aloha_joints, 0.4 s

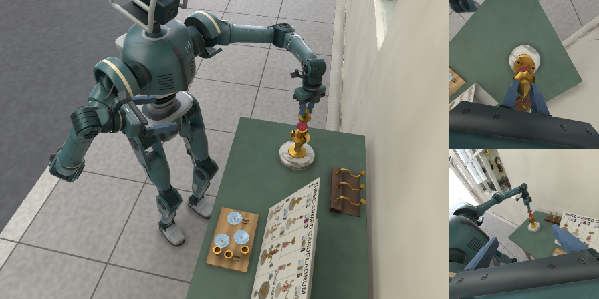R joints 53 63 0 106 -48 90 -22, 369 -258 566, 17 91 -37, 98 -21 -6, 110. L joints 79 51 -71 88 -97 100 -166, 511 302 273, 0 -1 -100, 36 93 -1, 25. Torso joints 488. Base. Camera 1006 -660 1254, -46 47 -76, 73 69 -2
[1.386, 0.891, -1.245, 1.538, -1.690, 1.740, -2.889, 0.23, 0.918, 1.091, -0.005, 1.844, -0.835, 1.572, -0.382, 1.00, 0.488, 0.000, 0.000, 0.000]

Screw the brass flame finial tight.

[1.375, 0.891, -1.230, 1.544, -1.698, 1.744, -2.502, 0.33, 0.919, 1.091, -0.006, 1.844, -0.836, 1.572, -0.381, 1.00, 0.488, 0.000, 0.000, 0.000]
